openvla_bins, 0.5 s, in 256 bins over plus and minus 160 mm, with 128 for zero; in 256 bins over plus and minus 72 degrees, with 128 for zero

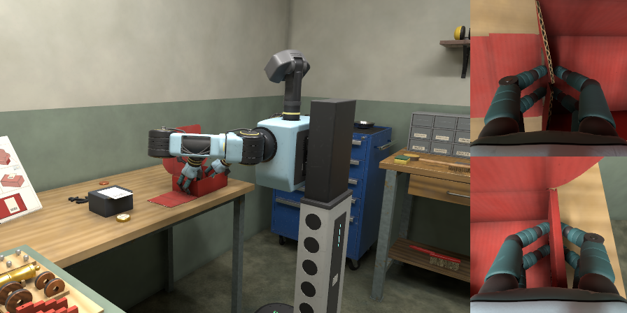R -122 99 1705, -57 56 60, 60 -20 77, 3, tips 19 -3 128, 19 16 130, -19 16 130, -19 -3 123. L -207 143 1535, -28 85 45, 57 -23 79, 8, tips 18 14 130, 19 -10 130, -19 -11 126, -19 8 127. Base. Camera 508, 2 -97 -22

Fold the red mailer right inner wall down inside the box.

128 125 127 128 128 128 0 128 128 128 128 128 128 128 128 128 128 128 128 128 111 124 128 128 128 118 129 136 128 128 117 129 128 98 127 128 141 130 128 128 128
